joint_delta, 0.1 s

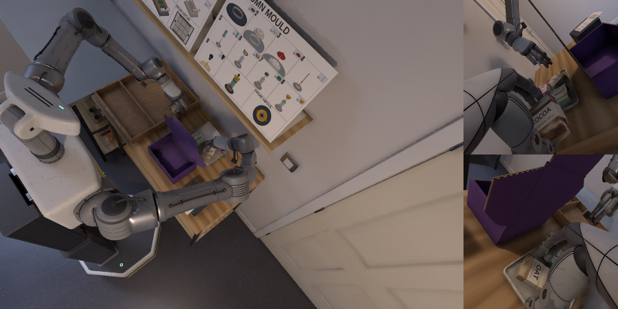R joints 77 37 -120 59 -15 53 61, 634 -125 102, 0 0 -100, -40 92 0, 69, tips 12 8 134, 26 94 136, 6 94 135, -11 43 72. L joints 69 61 -112 91 12 23 45, 619 192 140, 15 -24 -96, -14 96 -26, 65, tips 12 -10 134, 26 -91 136, 7 -91 135, -11 -47 60. Torso joints 917. Base. Camera 127 -466 1400, 39 20 -90, 75 -63 19

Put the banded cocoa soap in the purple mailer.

R500495501497500498502501t500500500i500500500m500500500r500501500 L388586607596535448456486t501481498i499509500m500509499r500501500 B500500500
